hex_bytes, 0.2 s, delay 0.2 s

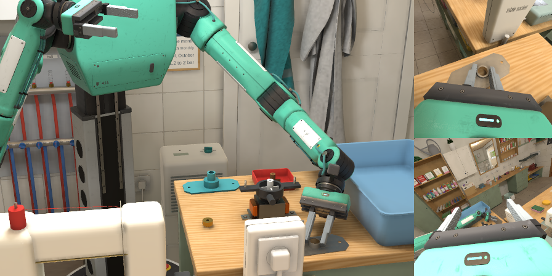R -187 229 1273, 96 7 -26, -27 17 -95, 110. L 253 716 1166, -34 59 -73, -91 0 42, 29. Base. Camera 733, 0 37 93, 100 0 0

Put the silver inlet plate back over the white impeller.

8008008008008008000009B183F6957E27F7806D3D800800800
